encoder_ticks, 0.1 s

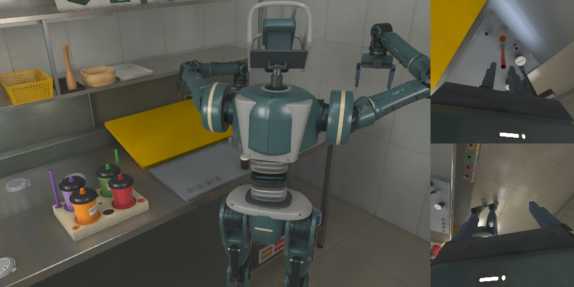R joints 130 62 -100 98 -67 113 -141, 401 -338 434, 0 0 -100, 0 -100 0, 110. L joints 103 39 -107 78 102 -83 33, 548 241 226, 0 -1 -100, -8 -100 1, 26. Torso joints 491. Base. Camera -1222 -164 902, 86 26 -43, 28 -96 -2
3531,2755,912,3159,1284,3333,439,110,3217,2489,827,2941,3206,1108,2421,26,491,0,0,2048

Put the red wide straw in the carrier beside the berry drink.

3531,2755,912,3159,1285,3333,439,110,3185,2485,824,2939,3187,1137,2426,26,491,0,0,2048
